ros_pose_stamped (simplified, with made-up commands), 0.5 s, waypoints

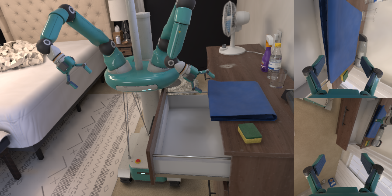R 519 -163 1073, 0 64 -77, -26 74 62, 96. L 332 432 940, 0 80 -60, 0 60 80, 96. Camera 1422 364 1480, -85 -21 -48, -18 98 -12
right_pose: {position: {x: 0.5188, y: -0.1627, z: 1.0726}, orientation: {x: -0.124, y: 0.932, z: 0.337, w: 0.046}}
right_gripper: {position: 0.0960}
left_pose: {position: {x: 0.3318, y: 0.4323, z: 0.9402}, orientation: {x: -0.001, y: -0.894, z: -0.449, w: 0.001}}
left_gripper: {position: 0.0960}

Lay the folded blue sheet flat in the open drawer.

right_pose: {position: {x: 0.5190, y: -0.1626, z: 1.0723}, orientation: {x: -0.124, y: 0.932, z: 0.337, w: 0.046}}
left_pose: {position: {x: 0.3181, y: 0.4000, z: 0.8880}, orientation: {x: -0.002, y: -0.769, z: -0.639, w: -0.004}}
